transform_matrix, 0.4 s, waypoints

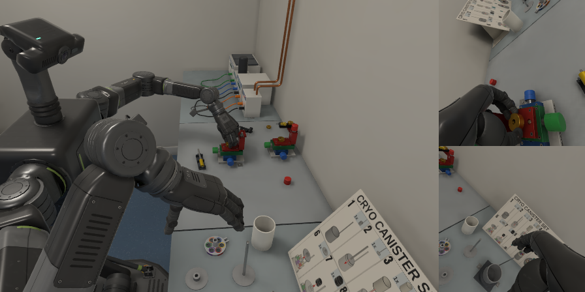R 381 -306 358, 0 0 -100, 98 20 0, 96, tips 15 -12 123, 21 106 124, 4 106 125, -13 107 122, -28 104 102. L 509 350 84, 22 12 -97, -48 88 0, 22, tips 16 -30 123, 23 -68 125, 6 -66 124, -10 -41 64, -21 -39 58. Base. Camera 382 -626 746, 7 82 -57, 100 -8 2
right matrix: -0.202 0.979 -0.001 0.381 0.979 0.202 0.002 -0.306 0.002 0.000 -1.000 0.358; gripper: 0.096; thumb: 0.015 -0.012 0.123; index: 0.021 0.106 0.124; middle: 0.004 0.106 0.125; ring: -0.013 0.107 0.122; little: -0.028 0.104 0.102
left matrix: -0.852 -0.477 0.218 0.509 -0.462 0.879 0.118 0.350 -0.248 -0.001 -0.969 0.084; gripper: 0.022; thumb: 0.016 -0.030 0.123; index: 0.023 -0.068 0.125; middle: 0.006 -0.066 0.124; ring: -0.010 -0.041 0.064; little: -0.021 -0.039 0.058
base: 0.000 0.000 0.000

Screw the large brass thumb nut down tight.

right matrix: -0.202 0.979 -0.001 0.382 0.979 0.202 0.001 -0.306 0.001 -0.001 -1.000 0.358
left matrix: -0.933 0.274 0.234 0.510 0.266 0.962 -0.064 0.351 -0.243 0.002 -0.970 0.083; gripper: 0.006; thumb: 0.017 -0.050 0.117; index: 0.022 -0.056 0.122; middle: 0.006 -0.056 0.121; ring: -0.010 -0.041 0.059; little: -0.020 -0.040 0.055
